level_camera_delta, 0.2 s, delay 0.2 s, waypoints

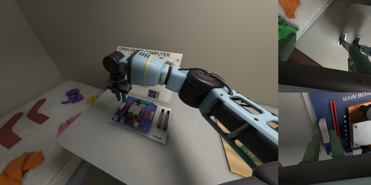R -95 360 354, 0 100 0, 93 0 -38, 22. L -491 341 54, 0 100 -1, 99 0 17, 110. Base. Camera 444, 0 66 75, 100 0 0

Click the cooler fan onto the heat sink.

R550460460499487500500 L500499500501500500500 B500500500
